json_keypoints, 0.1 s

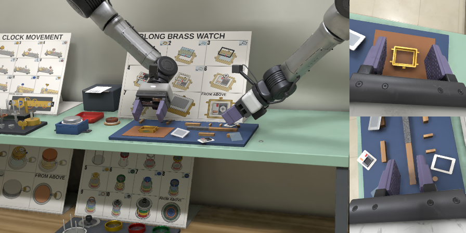R 276 -167 905, 0 81 -59, 100 -1 0, 30. L 238 69 912, -81 1 -59, 1 100 0, 64. Base. Camera -1285 -562 1331, 91 33 -25, 33 -94 -5
{"right": {"points": [275.5, -264.7, 975.7, 251.1, -167.2, 905.5, 301.0, -167.5, 905.5]}, "left": {"points": [335.2, 68.4, 982.1, 238.5, 111.7, 911.6, 237.6, 27.2, 911.6]}, "base": [0.0, 0.0, 0.000]}

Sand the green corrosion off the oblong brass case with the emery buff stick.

{"right": {"points": [275.6, -262.4, 971.7, 251.3, -165.0, 901.5, 301.2, -165.3, 901.5]}, "left": {"points": [332.9, 68.8, 977.1, 236.2, 111.9, 906.7, 235.4, 27.5, 906.6]}, "base": [0.0, -0.1, 0.000]}
